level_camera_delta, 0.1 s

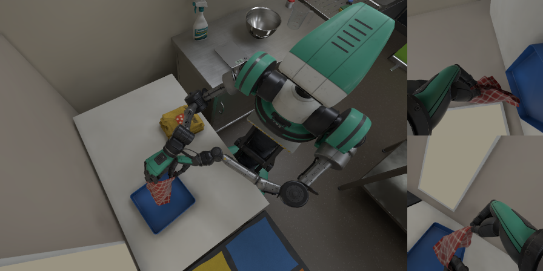R -145 780 175, -20 93 -31, -73 -36 -59, 0, tips 9 40 125, 17 49 125, 3 53 127, -13 47 121, -27 49 109. L -94 884 222, -56 43 -71, 83 22 -52, 0, tips 15 -40 125, 19 -54 126, 3 -50 127, -13 -47 122, -28 -49 109. Base. Camera 1916, 5 90 43, 100 -5 0

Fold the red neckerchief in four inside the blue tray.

R494499499502489502500t509527489i502486494m502489495r500500500l500500500 L499498501504502501500t503472488i500516494m502509495r500500500l500500500 B500500500
